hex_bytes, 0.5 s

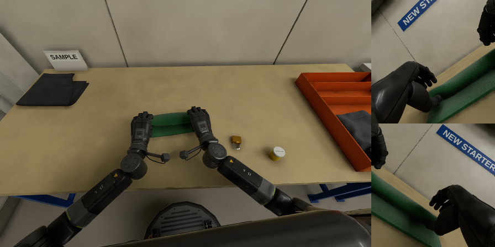R 28 541 423, -21 66 73, -18 -75 63, 31, tips 15 25 124, 21 71 125, 4 69 125, -13 68 122, -28 70 109. L -153 541 396, 0 66 75, 0 75 -66, 30, tips 15 -25 124, 21 -70 125, 4 -69 125, -12 -69 122, -28 -70 109. Base. Head -8 52. Camera 586, 0 81 59, 100 0 0

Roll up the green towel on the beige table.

8038C072FAA6842858B388008008008037F28007FF7F380780080080080080080080073B72A5598467ABB42800800800800800800800800800800800800800800800800800800800800
